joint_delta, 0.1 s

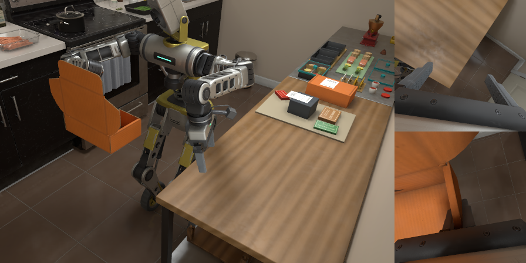R joints 74 34 -68 109 -124 97 -114, 500 -115 972, 45 0 -89, 1 -100 1, 9. L joints 120 46 -118 52 -81 105 -70, 506 470 1088, -12 18 -98, 94 35 -5, 110. Torso joints 389. Base. Camera 1186 838 1684, -71 -43 -56, -55 83 7

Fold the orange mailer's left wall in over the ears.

R500501501501500499501491 L501501500501500499500500 B443500501
